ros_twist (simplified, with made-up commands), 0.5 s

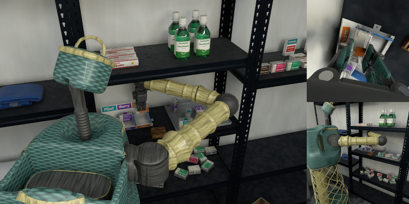R 762 -57 114, 34 12 -93, -86 -35 -36, 32. Base. Camera -702 -350 1046, 85 12 -52, 13 -99 -3

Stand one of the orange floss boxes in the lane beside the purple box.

twist: {linear: {x: -0.002, y: 0.018, z: -0.002}, angular: {x: 0.02, y: 0.07, z: -0.03}}
gripper: {position: 0.028}
cmd_vel: {linear: {x: 0.000, y: 0.000}, angular: {z: 0.000}}
